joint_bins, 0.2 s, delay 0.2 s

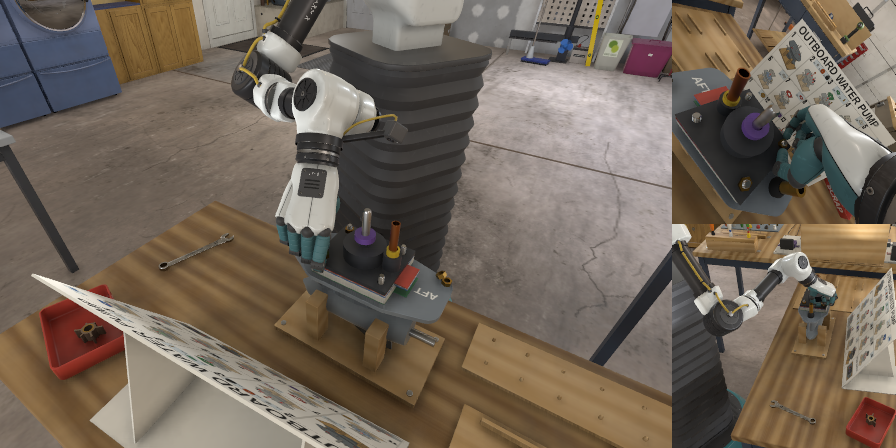R joints -5 40 109 13 -76 50, 417 -460 190, -1 -1 -100, 80 -60 0, 7, tips 17 31 106, 19 62 107, 6 43 72, -10 40 64, -22 39 58. Torso joints 450. Base. Camera 781 -631 562, -70 38 -61, 47 88 1

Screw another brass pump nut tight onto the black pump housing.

127 129 129 128 129 129 4 129 131 127 129 128 126 128 128 128 127 128 127 128 128 128 128 128 128 128
